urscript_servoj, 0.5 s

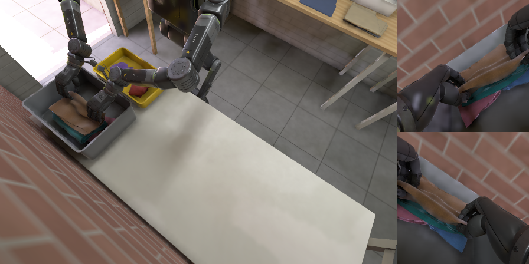R joints 77 37 -106 89 11 -39 97, 607 -135 90, 33 16 -93, 93 10 34, 12, tips 15 33 124, 21 60 125, 4 60 125, -12 60 122, -28 61 110. L joints 76 21 -106 86 13 -58 104, 597 29 90, 35 -11 -93, -94 -2 -34, 12, tips 17 -33 125, 21 -61 126, 4 -60 125, -13 -60 122, -27 -61 109. Torso joints 351. Base. Camera 674 639 892, -37 -22 -90, -64 76 7
servoj([1.3376, 0.6506, -1.8452, 1.5548, 0.1902, -0.6752, 1.6843]) # right
rq_move(223) # right
set_thumb([0.015, 0.033, 0.124]) # right
set_index([0.021, 0.060, 0.125]) # right
set_middle([0.004, 0.060, 0.125]) # right
set_ring([-0.012, 0.060, 0.122]) # right
set_little([-0.028, 0.061, 0.110]) # right
servoj([1.3341, 0.3595, -1.8538, 1.5044, 0.2254, -1.0104, 1.8224]) # left
rq_move(222) # left
set_thumb([0.017, -0.033, 0.125]) # left
set_index([0.021, -0.061, 0.126]) # left
set_middle([0.004, -0.060, 0.125]) # left
set_ring([-0.013, -0.060, 0.122]) # left
set_little([-0.027, -0.061, 0.109]) # left
set_torso([0.351])
set_base([0.000, 0.000, 0.0000])

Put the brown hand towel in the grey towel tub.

servoj([1.3500, 0.6637, -1.8551, 1.5858, 0.2211, -0.6928, 1.6667]) # right
rq_move(183) # right
set_thumb([0.015, 0.026, 0.124]) # right
set_index([0.021, 0.067, 0.125]) # right
set_middle([0.004, 0.067, 0.125]) # right
set_ring([-0.012, 0.068, 0.122]) # right
set_little([-0.028, 0.070, 0.110]) # right
servoj([1.3408, 0.3704, -1.8501, 1.5329, 0.2619, -1.0240, 1.8045]) # left
rq_move(174) # left
set_thumb([0.014, -0.024, 0.124]) # left
set_index([0.021, -0.068, 0.125]) # left
set_middle([0.004, -0.068, 0.125]) # left
set_ring([-0.013, -0.068, 0.122]) # left
set_little([-0.028, -0.070, 0.109]) # left
